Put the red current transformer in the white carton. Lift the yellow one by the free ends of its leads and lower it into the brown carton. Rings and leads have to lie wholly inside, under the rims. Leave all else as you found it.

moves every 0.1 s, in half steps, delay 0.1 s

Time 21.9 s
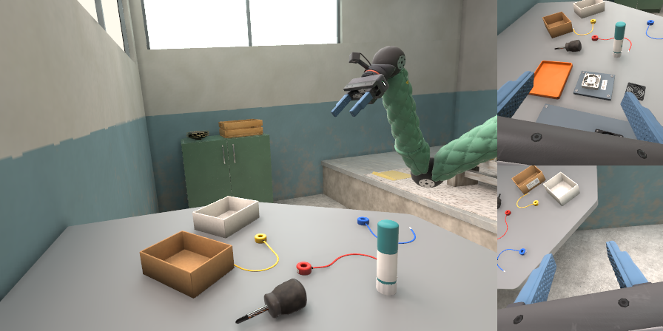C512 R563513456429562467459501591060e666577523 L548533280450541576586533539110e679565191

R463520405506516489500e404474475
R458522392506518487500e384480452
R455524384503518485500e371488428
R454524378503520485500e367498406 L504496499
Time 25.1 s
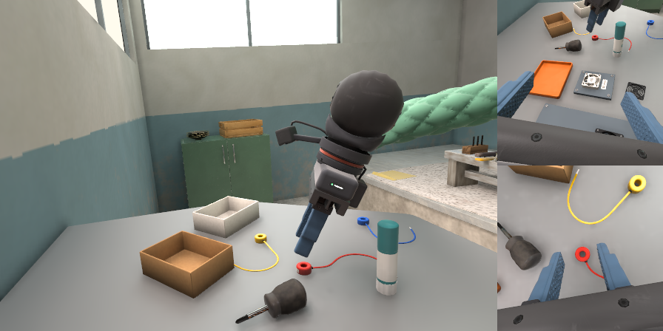C512 R516556352460591508519500598042e581527465 L548533280450541576586533539110e679565191

R503542504
R500520502
R502508502
hold
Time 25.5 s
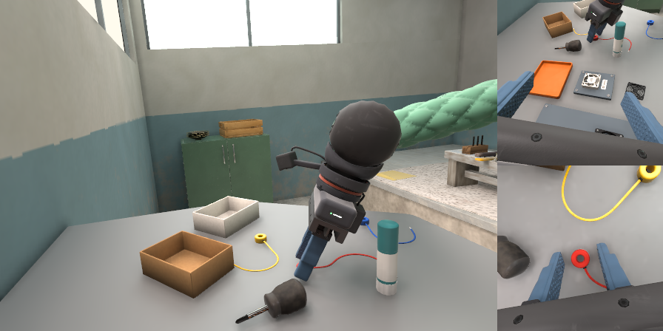C512 R516564352460591507519500598042e583531465 L548533280450541576586533539110e679565191

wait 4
R503494504
hold
hold
hold
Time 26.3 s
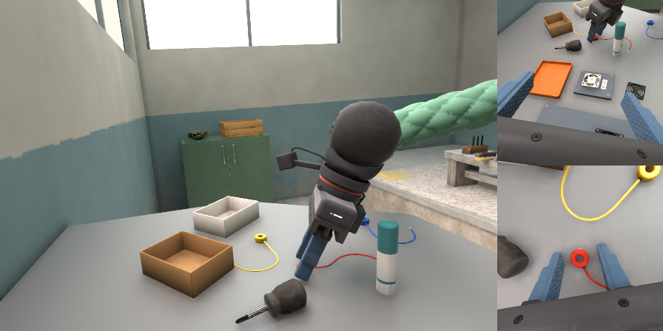C512 R516563353460591507519500598042e583531465 L548533280450541576586533539110e679565191

R502498502500502500474
hold
hold
R502496502
hold
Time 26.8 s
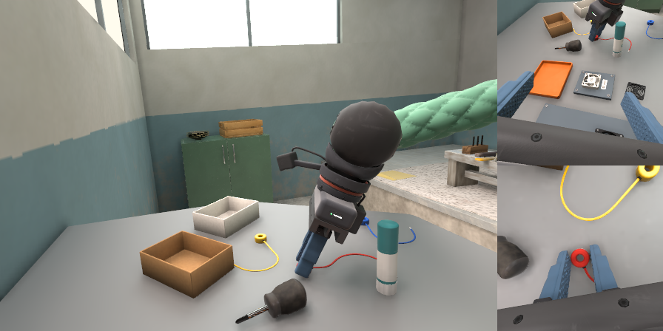C512 R516563353460591508520500598022e583531465 L548533280450541576586533539110e679565191

hold
R502492502
R502478502500500500490
R502454502
R500424502
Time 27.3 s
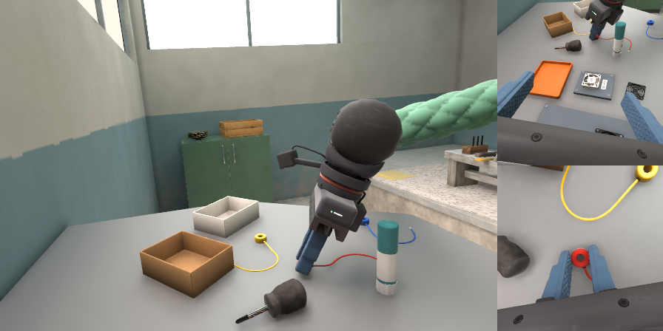C512 R516562353460591508520500598022e582530465 L548533280450541576586533539110e679565191

R499400504500498500500
R495390507500494500500
R486390515500488500500
R467390530500476502500
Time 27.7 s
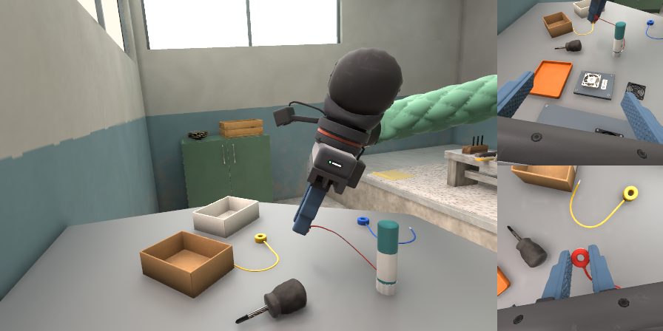C512 R516544353460591507518500598022e580522465 L548533280450541576586533539110e679565191

R449404546500460502500
R432426561498446502500
R419454571499438504500
R416476576497434505500
